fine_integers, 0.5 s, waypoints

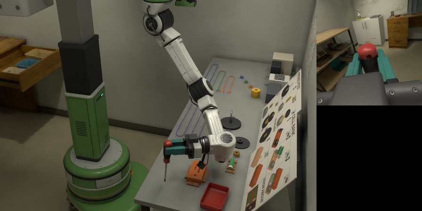R 500 -478 192, -93 -37 0, -37 93 0, 33. Base. Camera 775 -1530 1008, -24 83 -50, 96 28 -1
50040,-47850,19223,2966,-15500,3000,3277,0,0,0

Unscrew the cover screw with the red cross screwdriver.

50040,-47850,17023,3138,-15469,2952,0,1,-14,0
